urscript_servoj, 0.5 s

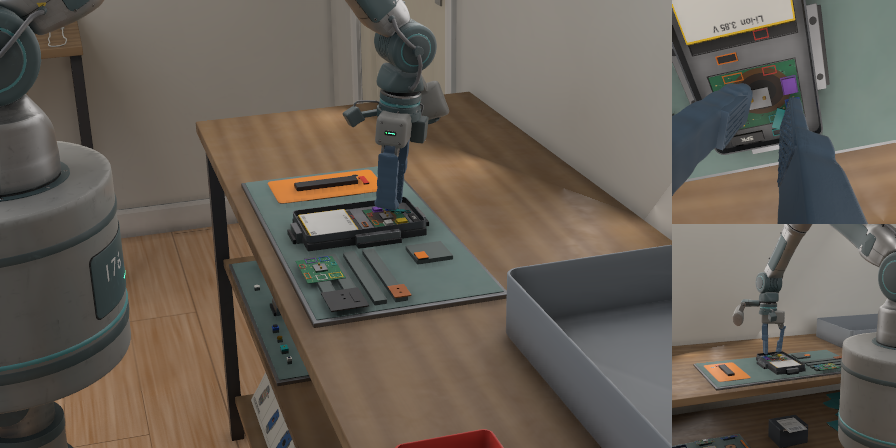R joints -30 55 88 5 41 37, 539 309 53, -10 1 -99, 19 98 -1, 29. Torso joints 232. Base. Camera 574 -1356 706, -7 92 -39, 100 6 -4
servoj([-0.5210, 0.9613, 1.5368, 0.0904, 0.7240, 0.6383])
rq_move(173)
set_torso([0.232])
set_base([0.000, 0.000, 0.0000])

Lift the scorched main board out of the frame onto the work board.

servoj([-0.5334, 0.9300, 1.6078, 0.0230, 0.6706, -0.0064])
set_base([0.000, 0.000, 0.0001])
